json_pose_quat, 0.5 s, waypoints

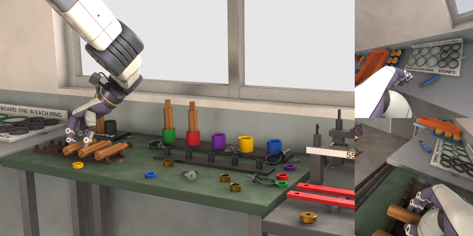R 546 -337 828, -26 27 -93, 71 71 0, 20, tips 15 29 124, 24 64 125, 7 64 125, -10 40 63, -21 39 57. L 610 -4 1147, 0 0 -100, -100 0 0, 96, tips 15 12 123, 21 -106 124, 4 -106 125, -13 -107 122, -28 -104 102. Base. Camera -955 -277 1220, 95 -21 -22, -23 -97 -3
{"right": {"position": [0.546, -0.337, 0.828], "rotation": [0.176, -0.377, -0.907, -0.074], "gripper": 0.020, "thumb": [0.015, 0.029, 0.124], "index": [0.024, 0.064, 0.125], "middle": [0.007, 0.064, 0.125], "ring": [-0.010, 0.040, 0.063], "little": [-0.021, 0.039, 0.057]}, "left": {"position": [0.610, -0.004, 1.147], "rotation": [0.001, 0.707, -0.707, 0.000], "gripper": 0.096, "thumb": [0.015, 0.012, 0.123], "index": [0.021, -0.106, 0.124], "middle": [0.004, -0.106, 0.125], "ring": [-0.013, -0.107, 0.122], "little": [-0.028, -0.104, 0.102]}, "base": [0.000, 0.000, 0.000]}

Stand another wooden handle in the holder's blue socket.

{"right": {"position": [0.531, -0.371, 0.882], "rotation": [0.116, -0.423, -0.899, -0.016], "gripper": 0.005, "thumb": [0.016, 0.041, 0.121], "index": [0.023, 0.056, 0.123], "middle": [0.006, 0.057, 0.123], "ring": [-0.010, 0.040, 0.058], "little": [-0.020, 0.040, 0.054]}, "left": {"position": [0.609, -0.005, 1.147]}}
